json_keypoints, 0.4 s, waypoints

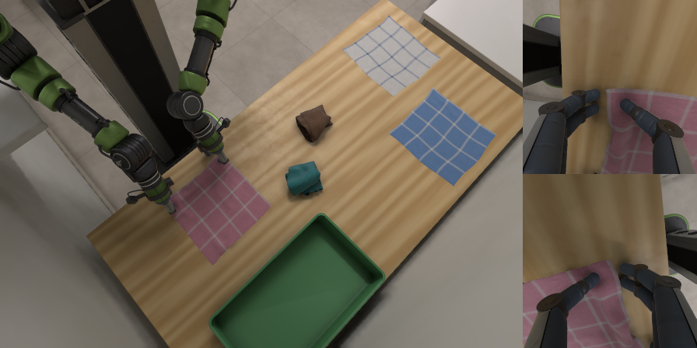R 301 -203 797, 1 0 -100, -98 20 -1, 28, tips 0 -23 146, 12 22 146, -12 22 147. L 284 -2 797, 0 0 -100, 100 6 0, 28, tips 0 23 145, 12 -22 146, -12 -22 146. Base. Camera 675 -167 1750, -24 23 -94, 68 74 1
{"right": {"points": [300.1, -203.4, 917.0, 324.6, -208.2, 797.1, 277.4, -198.5, 796.8], "thumb": [0.0, -23.5, 145.5], "index": [11.5, 21.9, 146.5], "middle": [-11.5, 21.8, 146.5]}, "left": {"points": [284.0, -2.9, 916.6, 308.3, -0.9, 796.6, 260.5, -4.0, 796.5], "thumb": [0.0, 23.1, 145.0], "index": [11.5, -21.8, 146.4], "middle": [-11.5, -22.0, 146.3]}, "base": [0.0, 0.0, 0.000]}

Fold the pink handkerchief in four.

{"right": {"points": [302.0, -204.5, 914.9, 320.7, -208.1, 794.9, 283.6, -200.5, 794.9], "thumb": [0.0, -18.0, 145.7], "index": [11.5, 16.9, 146.5], "middle": [-11.5, 16.8, 146.5]}, "left": {"points": [286.0, -1.7, 913.5, 305.7, 0.0, 793.5, 266.2, -2.6, 793.6], "thumb": [0.0, 18.6, 145.2], "index": [11.5, -17.8, 146.4], "middle": [-11.5, -18.1, 146.3]}, "base": [-0.1, 0.0, 0.000]}
